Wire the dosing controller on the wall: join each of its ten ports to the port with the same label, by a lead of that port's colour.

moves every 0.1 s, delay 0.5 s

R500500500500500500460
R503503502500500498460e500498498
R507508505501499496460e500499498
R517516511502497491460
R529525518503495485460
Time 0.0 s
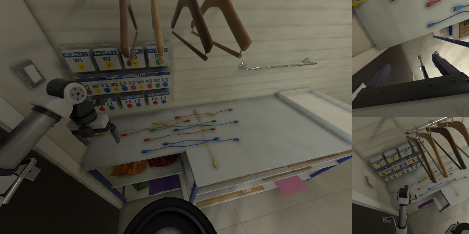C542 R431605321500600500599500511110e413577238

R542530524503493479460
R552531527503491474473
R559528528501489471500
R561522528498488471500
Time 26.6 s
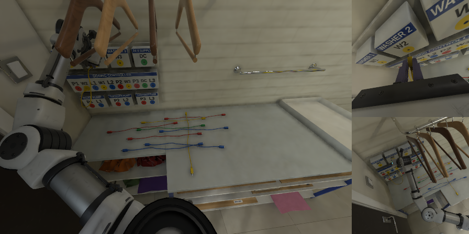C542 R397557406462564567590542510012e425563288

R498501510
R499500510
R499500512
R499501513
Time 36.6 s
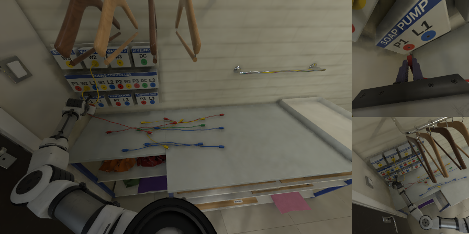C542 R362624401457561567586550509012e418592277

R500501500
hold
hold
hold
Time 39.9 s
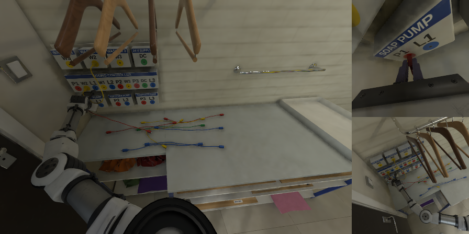C542 R362625408458562566586550509012e422592286

hold
hold
R502498497
R504494493501501500500
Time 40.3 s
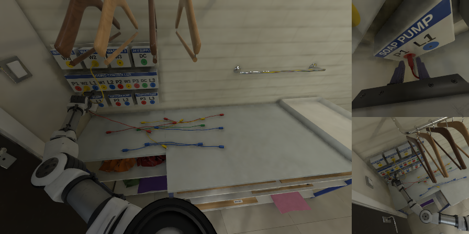C542 R362625408458562566586550509032e422592286

R506492481
R507492469
R508494454500502500500e482501447
R510496444500505499500e484503436
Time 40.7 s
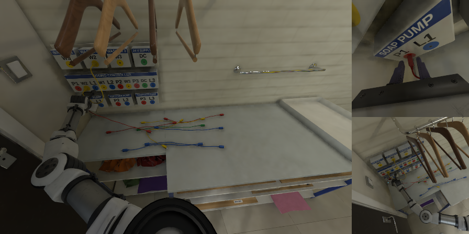C542 R362625408458562566586550509032e422592286

R516500440500513496500e489509431
R524503443499521493500e496514435
R534508453499527492500e501518447
R545510464498530491500
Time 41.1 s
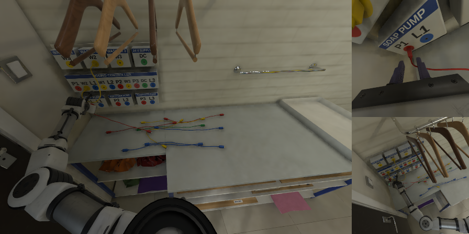C542 R364621398458561567586550508032e417592275

R553512474497531491500
R557512482497531491500e504518493
R560514488496531492500e503515503
R560514491495531493500e502512511
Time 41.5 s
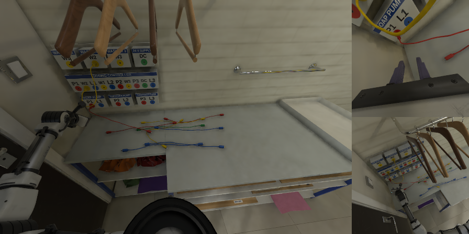C542 R372622374477564573589545489032e413596248

R560515493494531493500e501509519
R560515494493531493500e501506523
R559515494492531494500e501504528
R558515493492531495500e501501531
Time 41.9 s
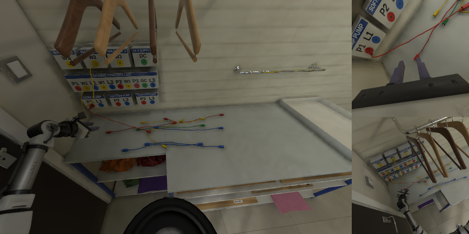C542 R394627364516567572581533451032e414604238

R557515494492531496500e502500534
R556515496492530497500e504500539
R555516503491529498500e507498548
R552517512492528499500e512496558
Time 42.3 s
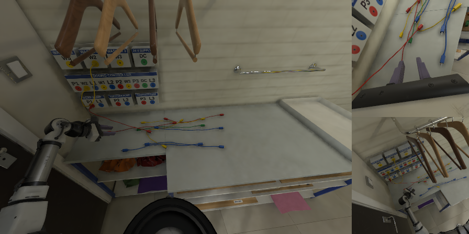C542 R419633361550570551554521419032e415608244

R539515525494522500500e517495562
R522512535496514500500e521493560
R509507532498507500500e518492546
R502504523
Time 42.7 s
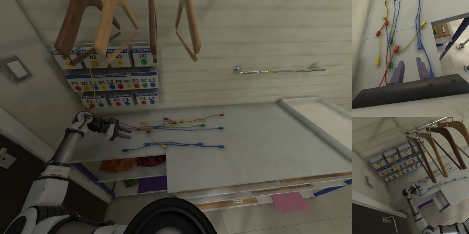C542 R442639359569571517515508401032e416608258

R499501511500500501500
R499500504
hold
hold
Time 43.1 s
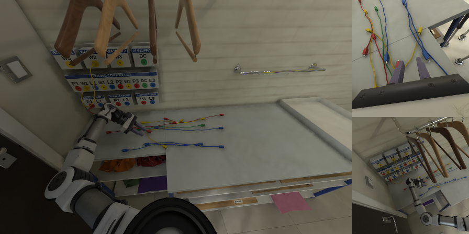C542 R456645370571570491487500401032e422606282

hold
hold
hold
hold
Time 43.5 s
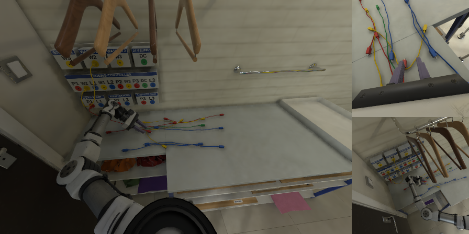C542 R456645374570571490486500401032e426604290

hold
R503502504
R507506507500502500500
R510512511500504500500
R511517513500504500500
R508519510500503500500
R505518506
R502514503
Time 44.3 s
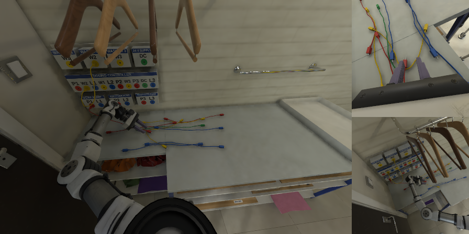C542 R457646375570571490486500401032e426604290

R501509501
hold
R500504500
hold
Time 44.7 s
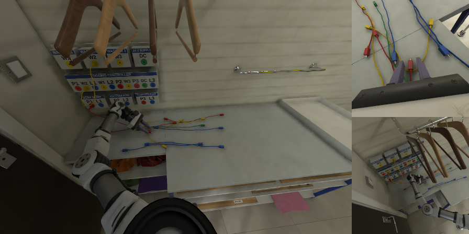C542 R461653379569571486480500402032e431606297

hold
hold
hold
hold
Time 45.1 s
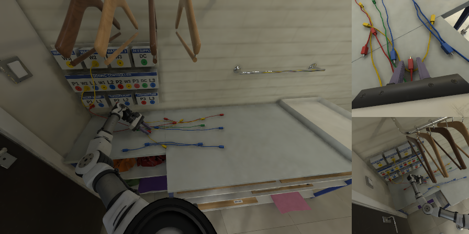C542 R461655380570571486480500402032e432608298

R500501500
R500499500
R500499500
R500499500
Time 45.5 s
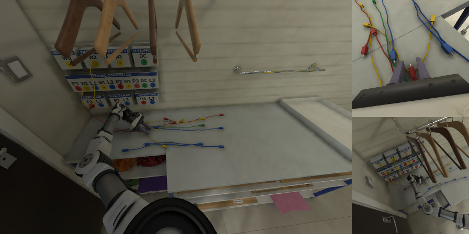C542 R461655380570570486480500402032e433608298

hold
hold
R494499500500495497495e496500495
R488498501499490495500e494502490
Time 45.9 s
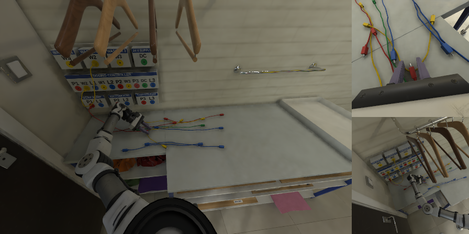C542 R461655380569571486480500402032e432608298

R484499501499488494500e494507487
R486501501500488494500e493508487
R491502500500492496500
hold
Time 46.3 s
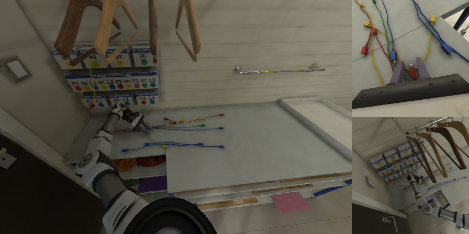C542 R461655380570571486481500402032e432608298

hold
hold
hold
R500500500500500500491
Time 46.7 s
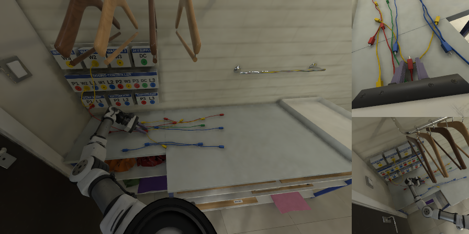C542 R455655380576564498498500400027e430610293

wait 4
R500500500500500500492
hold
R500500500500500500495
hold
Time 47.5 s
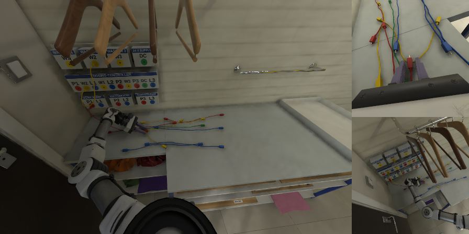C542 R455655380577564499499500400020e429610292

R500500500500500500495
R500496499
R500490498
R501482490
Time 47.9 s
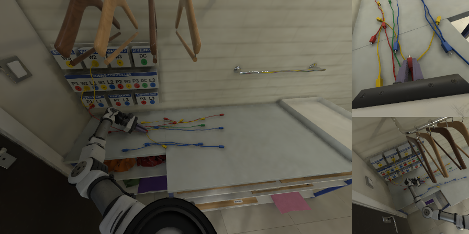C542 R455655380577564499499500400012e429610292

R502475478501498500500
R495470469503492500500
R482469465504485501500e474499436
R468469470506479502500e478497433
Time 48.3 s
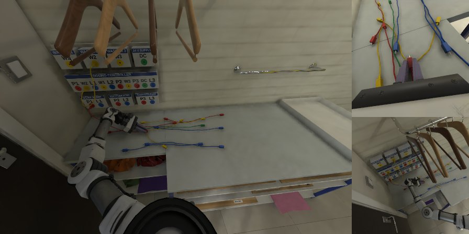C542 R455654380577564499499500400012e429610292

R459470480507474503500e485497438
R454472489508472504500e491498445
R452473493507471505500e494494451
R450473494507471506500e496491456
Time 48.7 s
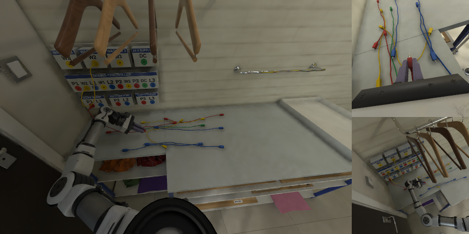C542 R454643370576565507507503400012e423610280

R449472494506471506500e498489460
R449473494506471507500e499486464
R449473494505471508500e499480468
R448473493504471508500e499476473
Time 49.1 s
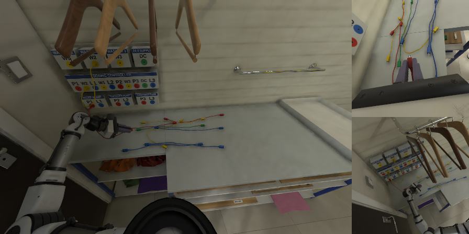C542 R439633363566566536538512408012e416609254

R448473491503471509500e500474476
R448474491502471509500e500471482
R448473491501472509500e500468487
R447473492500472509500e499465496
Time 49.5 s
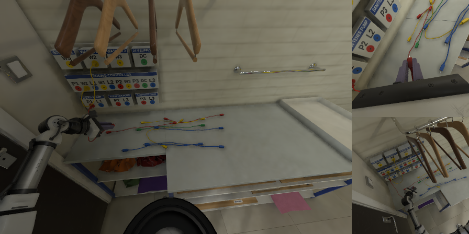C542 R415620360534566567573526437012e415604237

R445472495499472508500e498467507
R446472505499476507500e497469520
R448472519499483505500e496473535
R457479535499490503500
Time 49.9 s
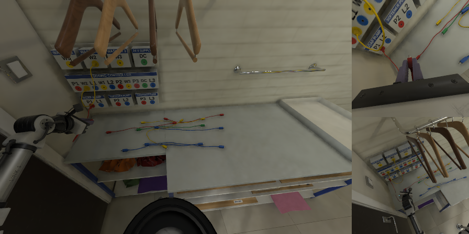C542 R393608357495565576588539473012e414593227

R472488551
R485496561e502494566
R491499565e508493568
R494500562
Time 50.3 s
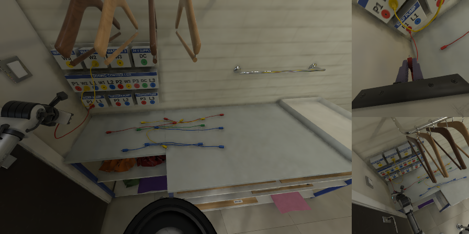C542 R371596357462564567588548504012e414580229

R496501557500500501500
R497502545
R498502530
R499502516
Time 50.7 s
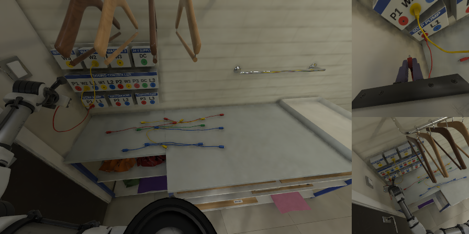C542 R359592378457564564587549509012e413574253

R500501507500500500500
hold
hold
hold
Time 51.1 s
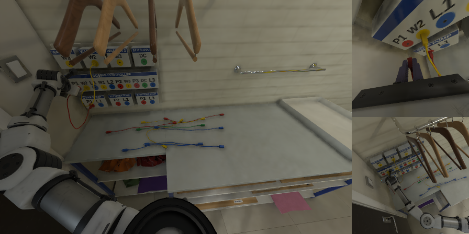C542 R357591399457563564586550509012e419573279

hold
R501501501
hold
hold
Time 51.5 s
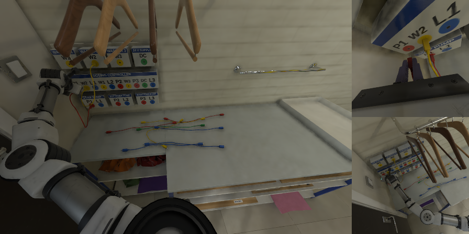C542 R357592402456563564586550509012e421573284

hold
hold
R500499506501501500500
R499498511502501500500
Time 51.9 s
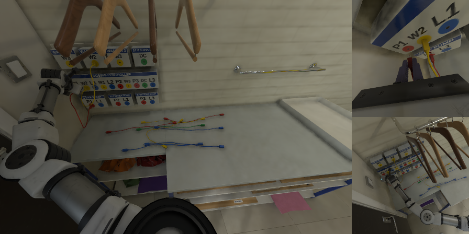C542 R357592402457563564586550509012e421573284

R499500513502501501500
R498502511
R499501509
R500500507
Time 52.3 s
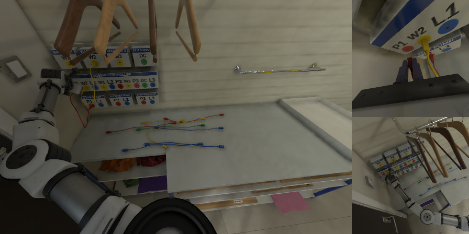C542 R357592402457563564586550509012e422573284

hold
R500500504501500500500
hold
hold
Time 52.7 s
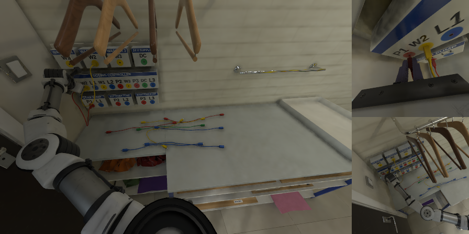C542 R357592407457562566586550509012e424574290

hold
R500500506
R500501508
R499501510
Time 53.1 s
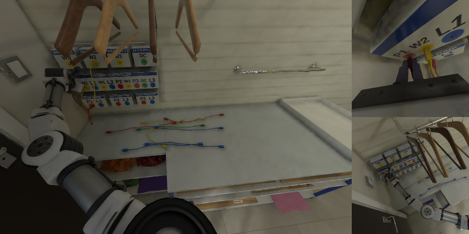C542 R357592408457562566586550509012e425574292

R499501511
hold
hold
R500500502
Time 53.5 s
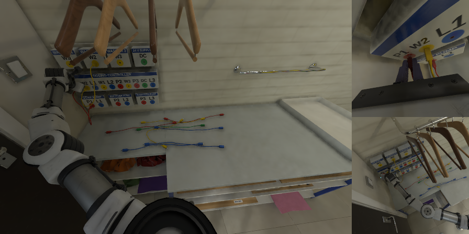C542 R356592408457562565586550509012e426574293

R501500498
R501500497
hold
hold
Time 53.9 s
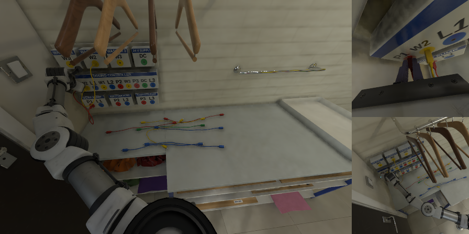C542 R356592409457563565586550509012e427574295

R500499500500500500500
hold
hold
hold
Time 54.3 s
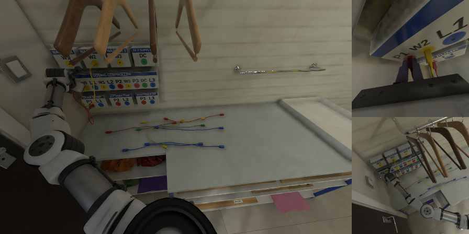C542 R357592409457561567586550510012e426574292

R500499499500500500520
hold
hold
hold
hold
